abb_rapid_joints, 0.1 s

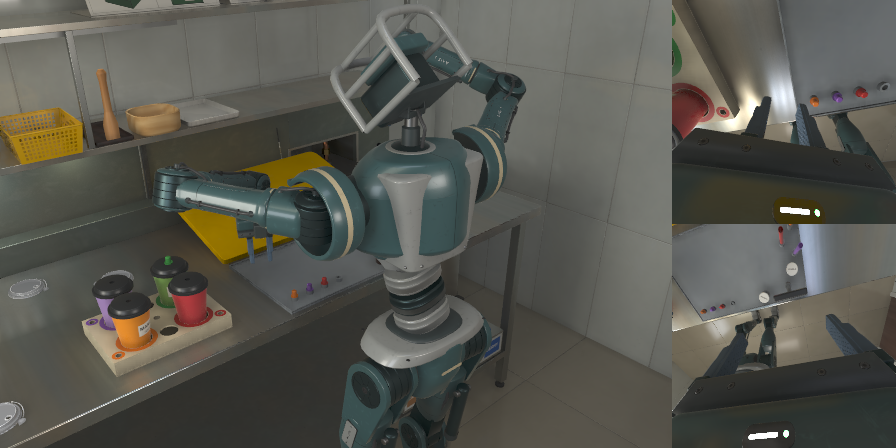R joints 130 62 -100 98 -67 113 -141, 401 -338 435, 0 0 -100, 0 -100 0, 110. L joints 96 36 -111 106 90 -72 44, 434 141 136, 0 0 -100, -41 -91 0, 36. Torso joints 491. Base. Camera -814 840 902, 72 -55 -43, -61 -79 -2
T_ROB_R: MoveAbsJ [130.2,62.1,-99.6,97.6,-67.2,113.1,-141.4], vmax, fine, tool0;
T_ROB_R: g_MoveTo 110.0;
T_ROB_L: MoveAbsJ [96.4,36.3,-111.2,105.7,90.2,-72.1,44.2], vmax, fine, tool0;
T_ROB_L: g_MoveTo 35.9;
Set_torso [490.7];
Set_base [0.0,0.0,0.0];

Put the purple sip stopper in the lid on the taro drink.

T_ROB_R: MoveAbsJ [130.2,62.1,-99.6,97.6,-67.2,113.0,-141.4], vmax, fine, tool0;
T_ROB_L: MoveAbsJ [93.8,29.8,-111.4,106.8,87.3,-70.6,53.6], vmax, fine, tool0;
Set_base [0.1,-0.1,0.0];
